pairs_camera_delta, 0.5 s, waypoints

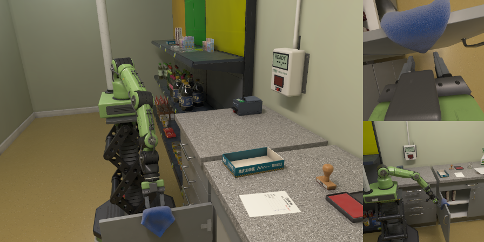R -109 377 1172, 14 97 -18, -98 11 -17, 51. Camera 1383, -4 -94 -33

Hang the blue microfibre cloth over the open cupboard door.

position x=-13 y=-76 z=+31 grip=+43
